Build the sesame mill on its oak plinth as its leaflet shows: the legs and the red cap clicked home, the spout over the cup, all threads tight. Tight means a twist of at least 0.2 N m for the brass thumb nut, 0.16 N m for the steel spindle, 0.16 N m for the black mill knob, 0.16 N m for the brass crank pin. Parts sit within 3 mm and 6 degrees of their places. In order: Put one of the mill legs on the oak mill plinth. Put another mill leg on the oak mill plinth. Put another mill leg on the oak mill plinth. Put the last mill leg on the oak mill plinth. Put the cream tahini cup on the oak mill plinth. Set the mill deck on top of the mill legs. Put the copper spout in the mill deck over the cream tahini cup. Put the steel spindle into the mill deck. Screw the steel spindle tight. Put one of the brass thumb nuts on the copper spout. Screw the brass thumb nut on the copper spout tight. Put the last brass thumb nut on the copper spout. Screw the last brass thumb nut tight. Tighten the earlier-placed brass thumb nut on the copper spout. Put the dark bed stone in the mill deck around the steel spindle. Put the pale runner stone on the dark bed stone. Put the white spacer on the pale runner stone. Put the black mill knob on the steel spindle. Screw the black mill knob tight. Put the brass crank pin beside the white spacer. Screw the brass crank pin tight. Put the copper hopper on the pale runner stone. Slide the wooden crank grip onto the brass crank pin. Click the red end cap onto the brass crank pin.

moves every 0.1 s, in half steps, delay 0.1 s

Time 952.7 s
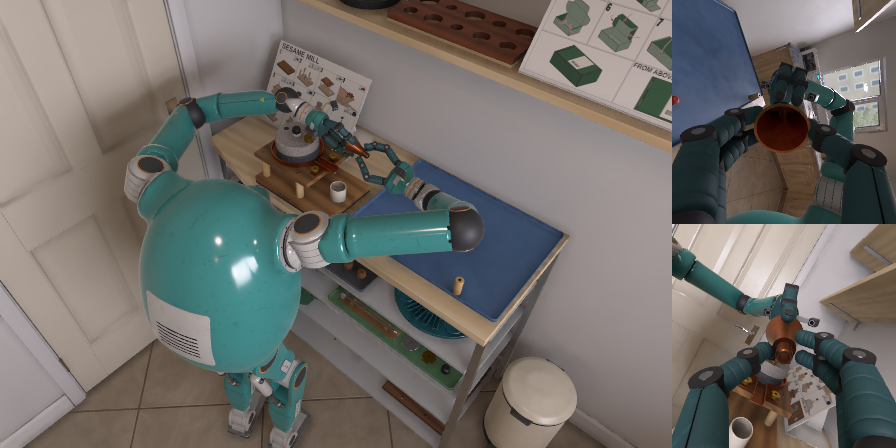C547 R518725532421475556559445559025t500478645i512520647m488520647e563697437 L508722539579524444499409459035t500526645i512473646m488475646e389724579

R542514469 Lt500494499i500507499m500505499
R533510476 Lt500495499m500505499
R519506487 Li500505499m500506499
R508504495 Lt500495499i500505499
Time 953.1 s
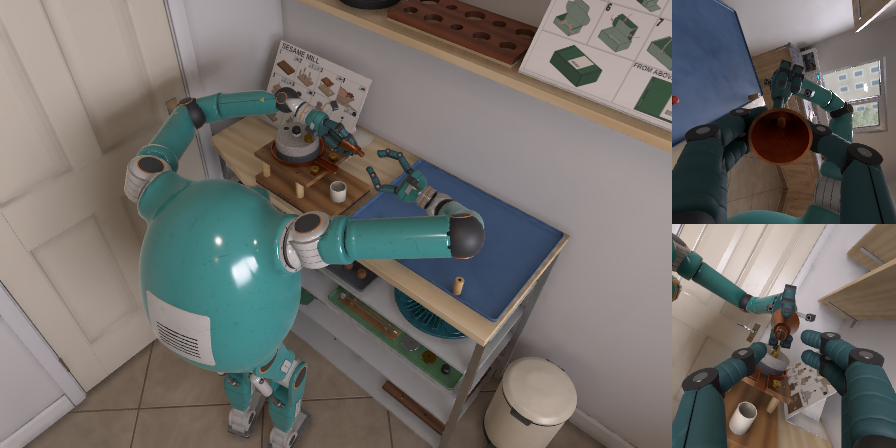C547 R525728526421475556559445559034t500474645i512525647m488526647e562698433 L508722539579524444499409459025t500521644i512478646m488479645e389724579

Li500505499m500506499
R500500500 Lt500494499
Li500505499m500506499
L496498504502502502500t500493498i500506499m500506499
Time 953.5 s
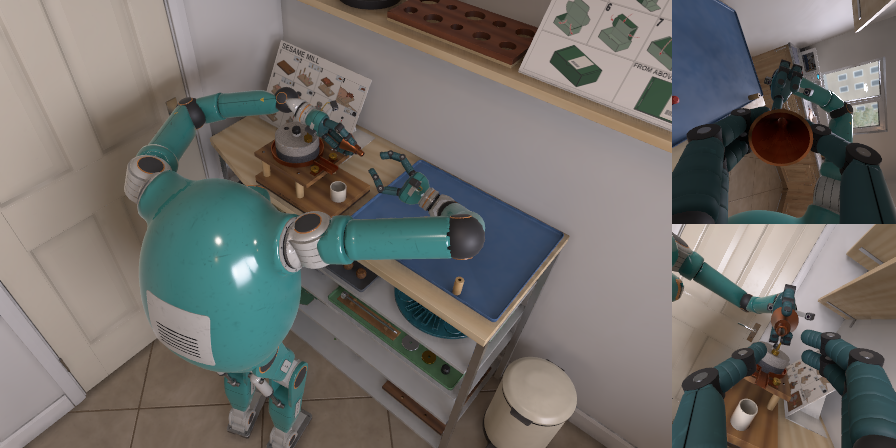C547 R527728525421475556559445559034t500474645i512525647m488526647e562698433 L508722539579524444499409459024t500520644i512479646m488480645e389724579

L487494515506504506500m500507499
L474486532517508513500t500493498i500507499
L457478549527512520500m500508498
L446470562534516526500t500492498i500507498
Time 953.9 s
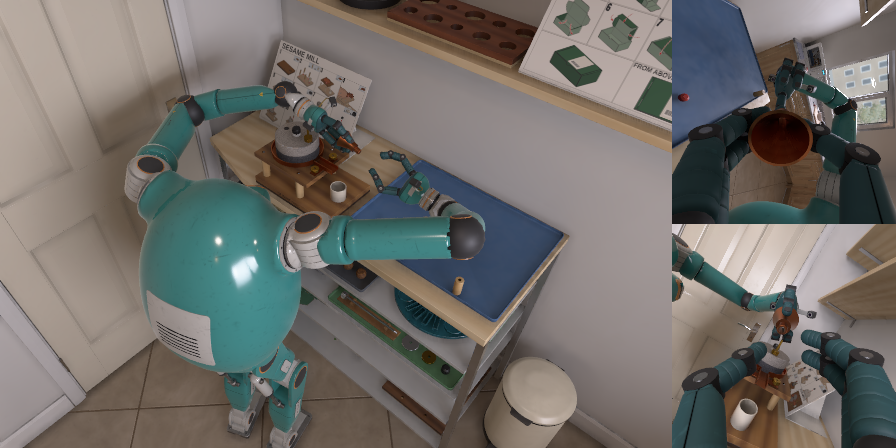C547 R527728525421475556559445559034t500474645i512525647m488526647e562698433 L505721543576531443502411454023t500520644i512480646m488480646e388721579

L442470568536518530500
L440468568538518532500
L438468568540518532500
L438468568540518532500e517420481
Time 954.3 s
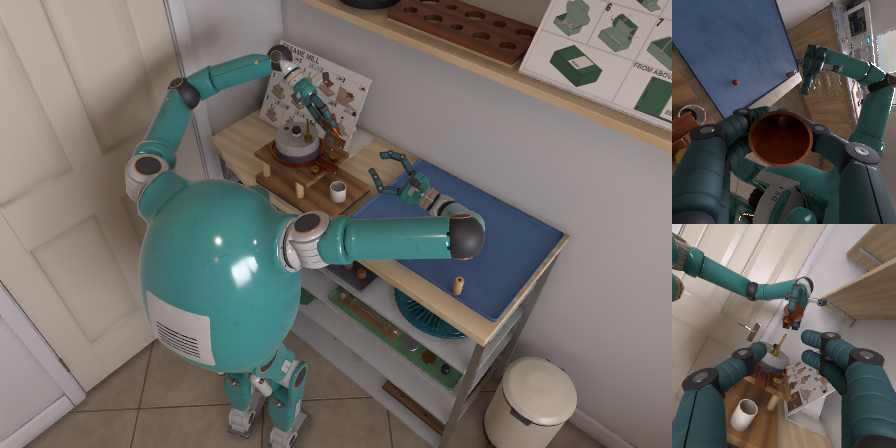C547 R527728525421475556559445559034t500474645i512525647m488526647e562698433 L492715557560560447511428432022t500520645i512481646m488481646e388705578

L440470568540518532500e523424477
L440472568540518532500e526432474
L442476568540518532500e528440474
L442492566540518532500
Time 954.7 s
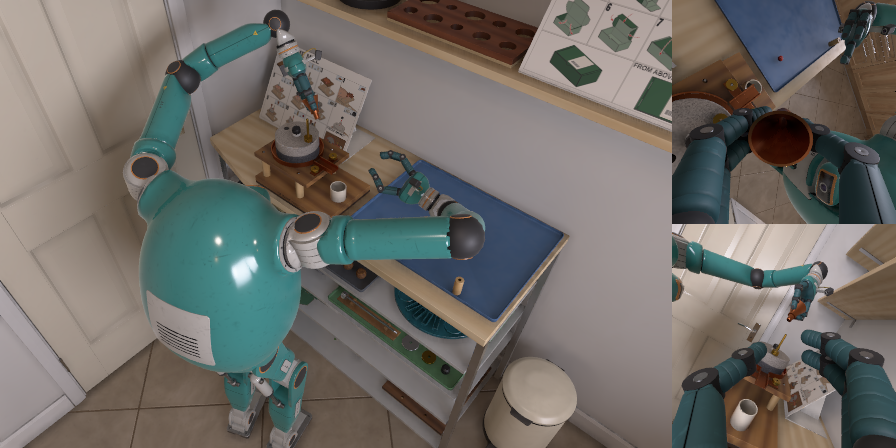C547 R527728525421475556559445559034t500474645i512525647m488526647e562698433 L479709572537584461515453413022t500520645i512481646m488481646e391690574

L442514564538518530500
L446538562538518528500
L448564559536516526500
L455578551532514524500
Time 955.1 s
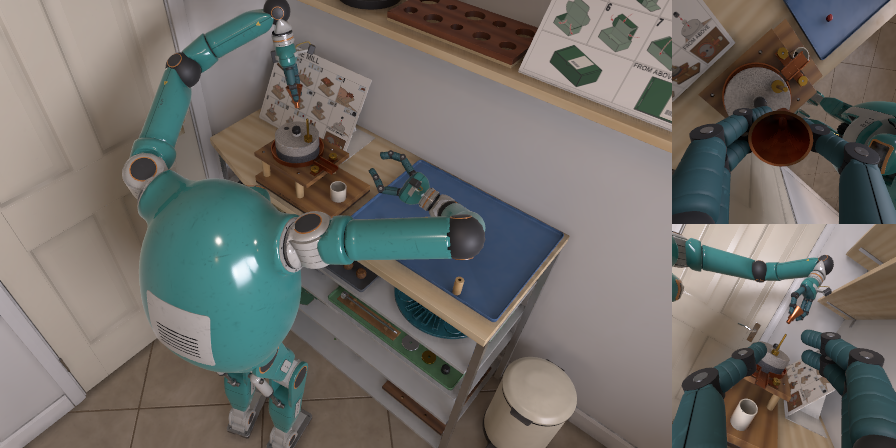C547 R527728525421475556559445559034t500474645i512525647m488526647e562698433 L466712586514598483509482402022t500520645i512481646m488481646e393684571

L464584538523510519500
L478572525515508511500
L489552513508504505500
L496528504
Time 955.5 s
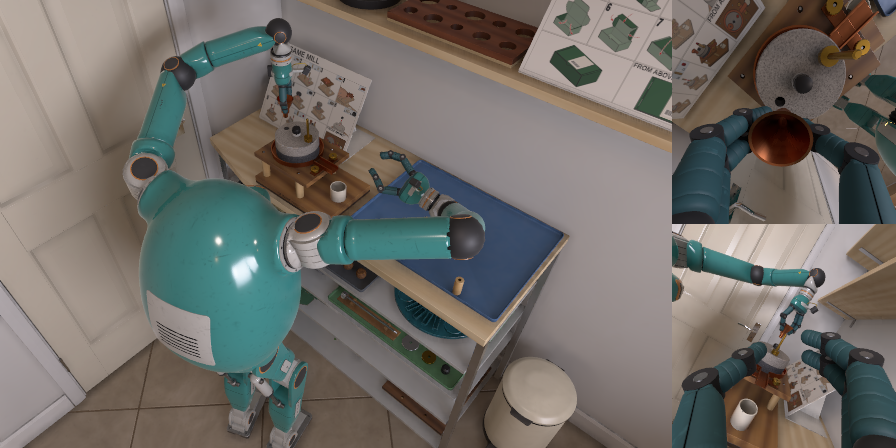C547 R527728525421475556559445559034t500474645i512525647m488526647e562698433 L457729595500600500502500400022t500520645i512481646m488481646e388689574

L500512500
hold
hold
hold
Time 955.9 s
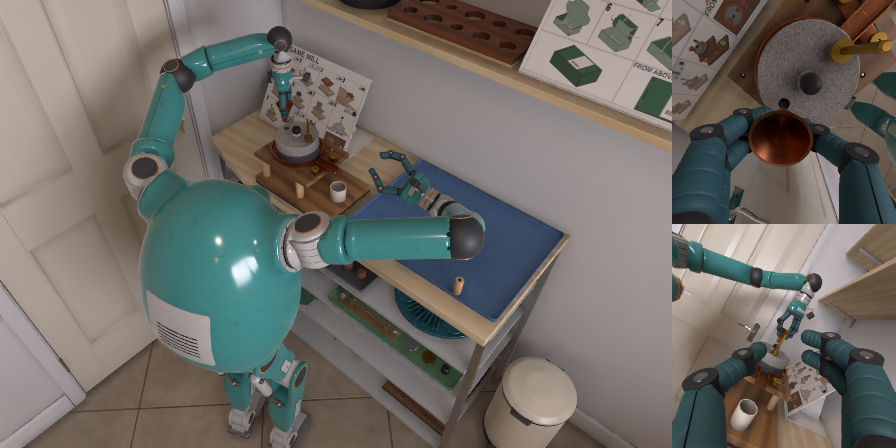C547 R527728525421475556559445559034t500474645i512525647m488526647e562698433 L457733595499600502502502400022t500520645i512481646m488481646e387690575

L500500500
L500504498500500498500
L500508498502500498500
L500510500502500496500
L500510500
L500510500502500496500
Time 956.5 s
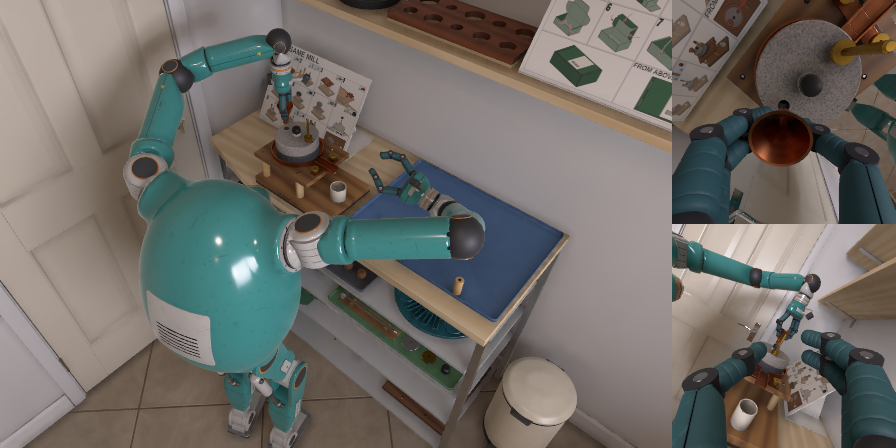C547 R527728525421475556559445559034t500474645i512525647m488526647e562698433 L457734595501600503502503400022t500520645i512481646m488481646e386691575

L500510500
L500512498500500496500
L500512500500500496500
L500510500502500496500
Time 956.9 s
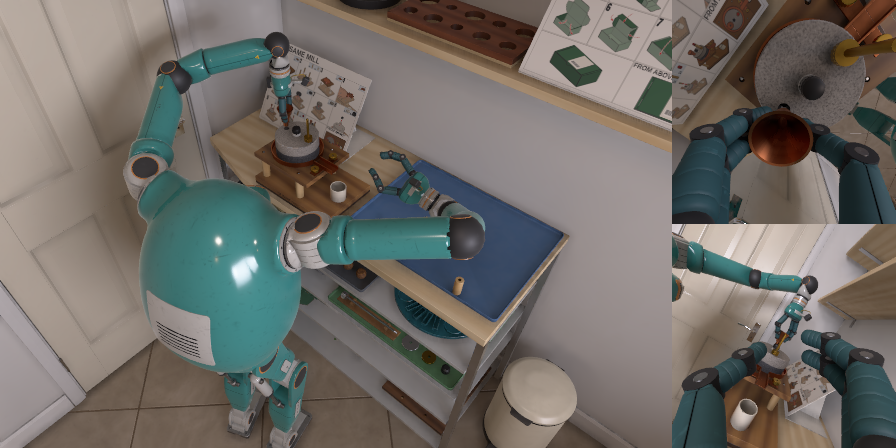C547 R527728525421475556559445559034t500474645i512525647m488526647e562698433 L457736595503600503502503400022t500520645i512481646m488481646e384692576

L500510498
L500510500
L500512500
L500512500
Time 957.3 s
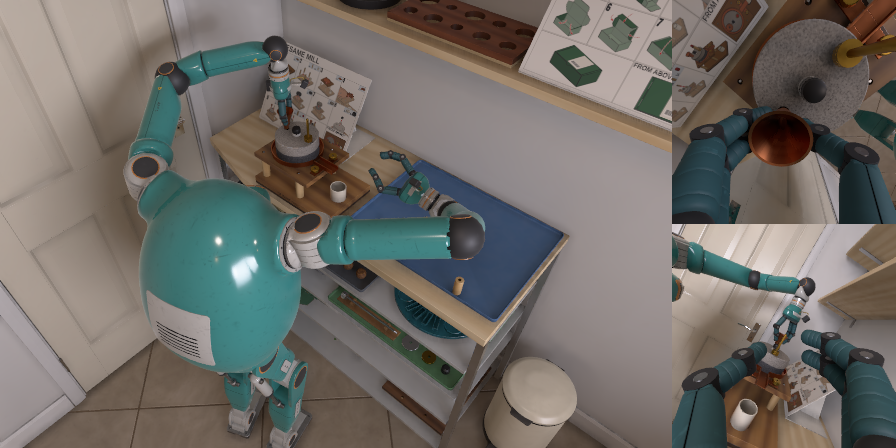C547 R527728525421475556559445559034t500474645i512525647m488526647e562698433 L457739595505600504502504400022t500520645i512481646m488481646e383694576

L500510500
L500508500
L500510500
L500512500t500491497e498498498
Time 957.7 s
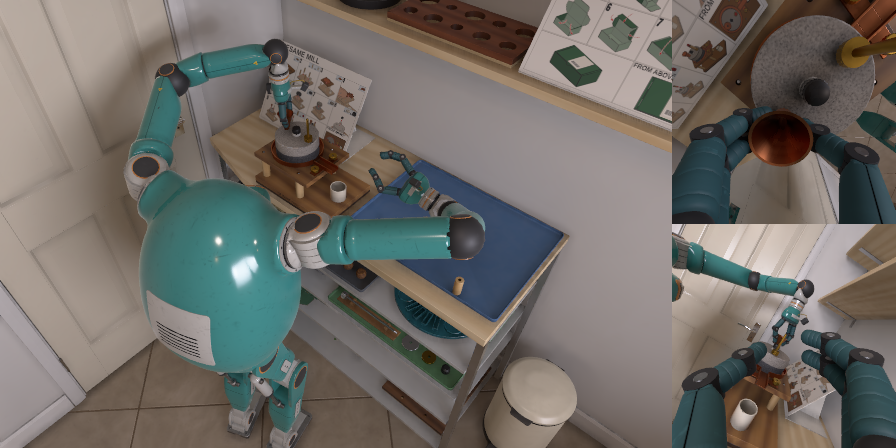C547 R527728525421475556559445559034t500474645i512525647m488526647e562698433 L457741595505600504502504400022t500520645i512481646m488481646e382695576

L500510500
L500508500
hold
hold
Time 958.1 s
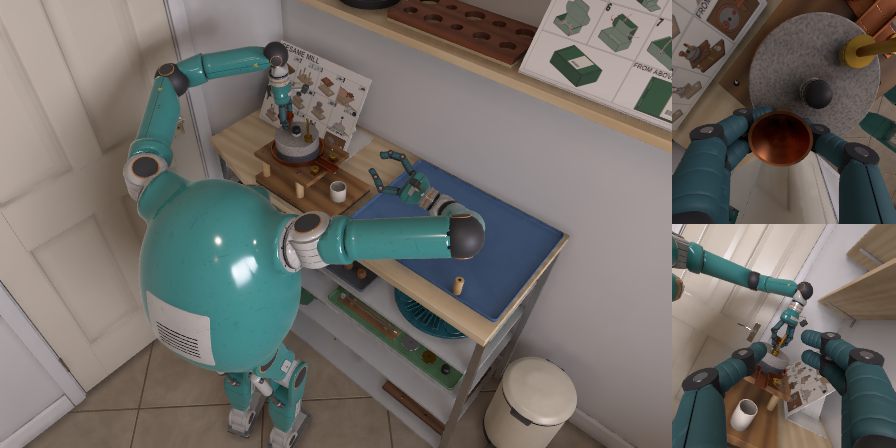C547 R527728525421475556559445559034t500474645i512525647m488526647e562698433 L457743595505600504502504400022t500520645i512481646m488481646e382695576

hold
L500500500
hold
R502502498498500498500t500501500i500499500m500498500 Lt500495498i500503499m500504499
R508504494493498490500 L500498500t500499500i500501500m500501500
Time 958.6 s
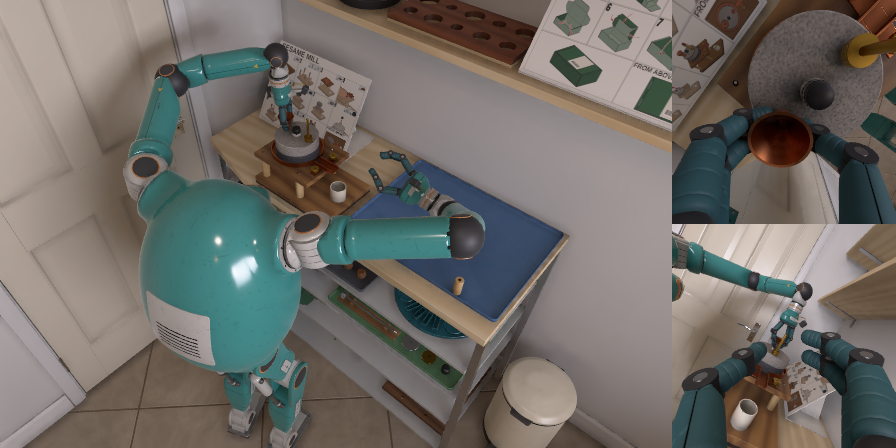C547 R527728525421475556559445559034t500474645i512525647m488526647e562698433 L457744595505600504502504400021t500519645i512481646m488481646e382695576

R513506487487496481500 Lt500502500i500498500m500498500
R521510479480496469500 L500496500t500503500i500497500m500497500
R526516472475494459500 L500496500t500504500i500496500m500496500
R530518470473494456500 L500496498t500509500i500492500m500492500
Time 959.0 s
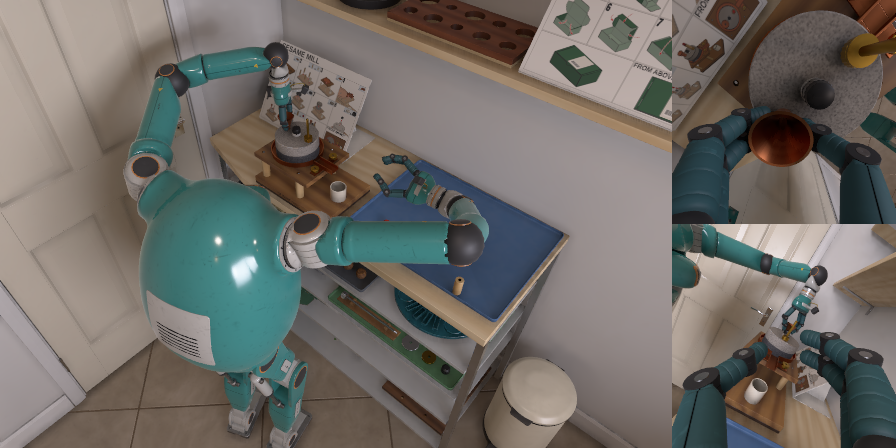C547 R530731522417495556548443567032t500475645i512524647m488524647e561697427 L457743595505600504502504400026t500522645i512479646m488479646e382695576

R532518472471492454500 L500498500t500517500i500484500m500484500
R532518470471492452500 L500498500t500514500
R532520468473490452500 L500496500i500490500
R530522468473490452500 L500494500t500504500
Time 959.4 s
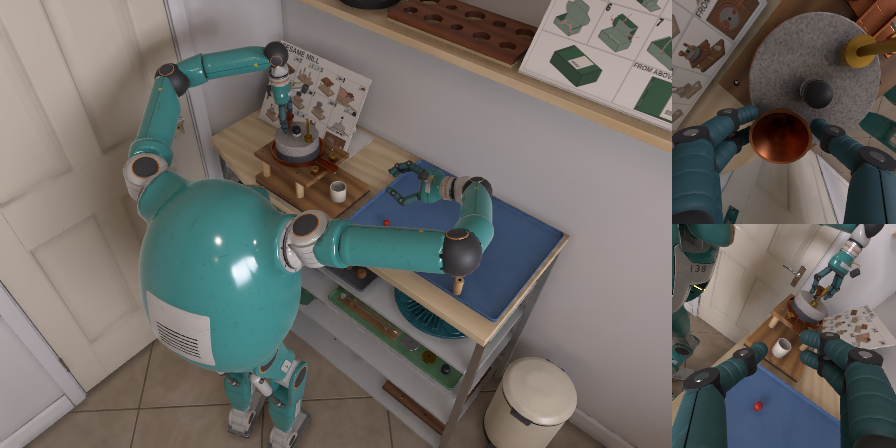C547 R537735515419535548524446580032t500475645i512524647m488524647e558696420 L457743595505600504502504400055t500537645i512465646m488465646e382695576

R532522468473490452500 L500486500
R534522466475488451500 L500478500
R536526464477486449500 L498460500
R536528464477486449500 L492440499500498500500
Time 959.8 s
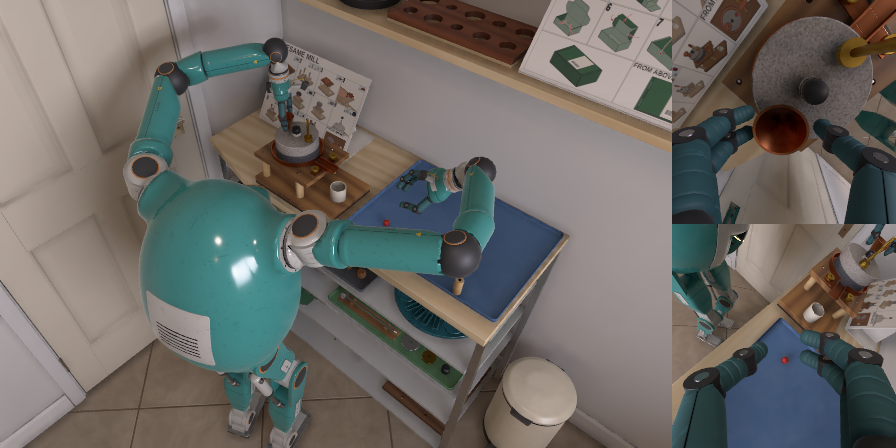C547 R544741507435569532500458591032t500475645i512524647m488524647e557695418 L457739595505600504502504400059t500539645i512463646m488462646e383693576

R536528462479486451500 L473438490500492500500
R538530460481484451500 L445456479500486502500
R539532455483484449500 L416480471498480502500
R545534453483482449500 L398496464498474502500
